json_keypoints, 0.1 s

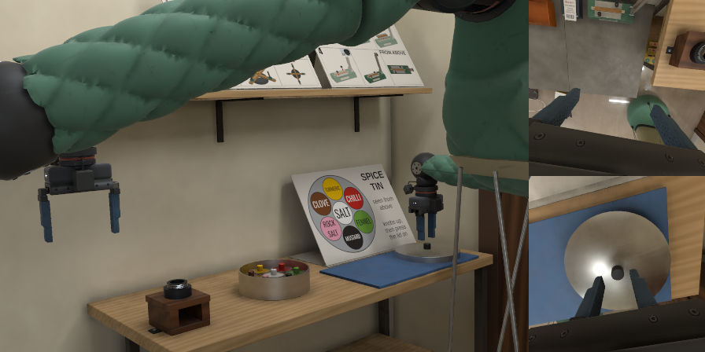R 838 -520 892, 0 0 -100, 13 -99 0, 40. L 630 562 1084, 0 0 -100, 0 -100 0, 110. Base. Camera -499 846 1295, 85 -51 -11, -52 -86 -4
{"right": {"points": [838.3, -520.0, 1011.8, 834.3, -490.5, 891.7, 842.1, -550.0, 891.8]}, "left": {"points": [630.7, 562.6, 1203.8, 630.3, 497.4, 1083.9, 630.4, 627.4, 1083.7]}, "base": [0.0, 0.0, 0.000]}

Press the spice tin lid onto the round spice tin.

{"right": {"points": [838.3, -519.7, 1008.7, 834.6, -490.5, 888.6, 842.4, -550.0, 888.9]}, "left": {"points": [630.8, 563.0, 1203.6, 630.3, 497.9, 1083.7, 630.4, 627.9, 1083.5]}, "base": [0.0, 0.1, 0.000]}
